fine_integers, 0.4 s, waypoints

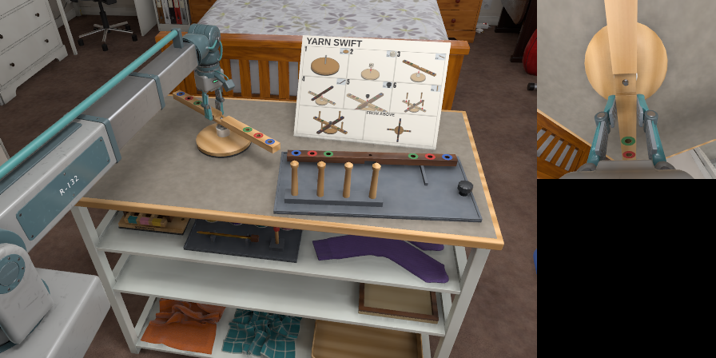R 837 -129 95, 0 0 -100, -82 58 0, 29. Base. Camera -293 -534 778, 76 17 -62, 18 -98 -4
83727,-12930,9499,14422,-27904,38,2919,0,0,0

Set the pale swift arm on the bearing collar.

83712,-12947,8405,14415,-27889,51,40,1,0,0
